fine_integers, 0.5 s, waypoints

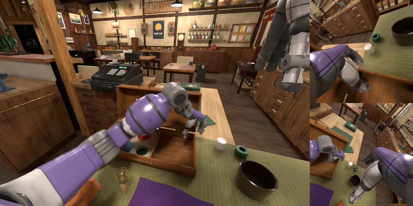R 419 -24 429, 0 0 -100, 100 0 0, 96, tips 15 -12 123, 21 106 124, 4 106 125, -13 107 122. L 613 89 111, 0 0 -100, -81 58 1, 66, tips 15 -6 125, 23 -87 126, 7 -87 125, -10 -40 66. Base. Head 29 28. Camera 187 44 466, 78 43 -46, 48 -88 0
41931,-2351,42939,22211,22208,0,9600,1492,-1205,12306,2112,10565,12424,394,10632,12532,-1256,10668,12163,61271,8922,11143,14346,-27918,-84,6563,1515,-642,12462,2349,-8689,12590,669,-8722,12546,-1012,-4008,6559,0,0,0,5005,4822

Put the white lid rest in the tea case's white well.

41907,-2362,42956,22213,22216,7,9600,1492,-1200,12307,2112,10562,12425,393,10631,12533,-1256,10666,12164,70079,-3188,8792,16583,-26720,59,6527,1521,-657,12460,2346,-8708,12589,665,-8672,12545,-1027,-4024,6526,0,1,-1,5005,4822
